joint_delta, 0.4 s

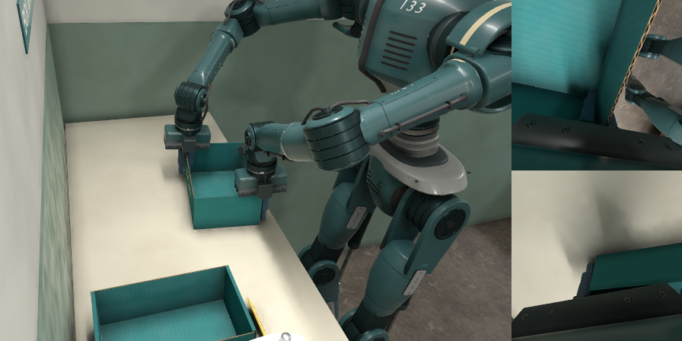R joints 65 44 -98 88 -113 65 -33, 466 -251 26, 6 -5 -100, -99 10 -6, 8. L joints 72 4 -116 88 -107 66 -5, 340 -25 18, -4 3 -100, -99 11 4, 8. Torso joints 493. Base. Camera 702 772 694, -33 -78 -54, -93 35 8

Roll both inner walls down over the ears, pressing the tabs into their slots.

R485497496481483480502501 L494503498490514504481501 B500500500
